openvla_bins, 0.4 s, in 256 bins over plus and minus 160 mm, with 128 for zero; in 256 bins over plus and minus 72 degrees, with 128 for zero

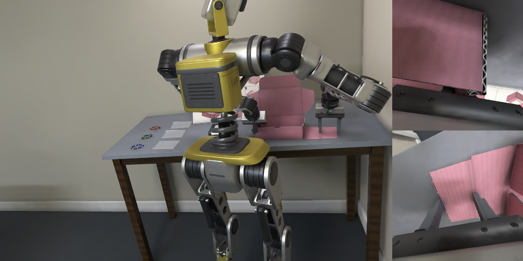R 582 -2 1312, 19 86 48, -92 -2 39, 60. L 302 -18 1458, 37 42 83, -91 1 40, 9. Base. Camera 571, -17 -92 -35

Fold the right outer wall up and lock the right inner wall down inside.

123 117 125 128 128 128 138 128 128 128 128 128 128 17 128 128 128
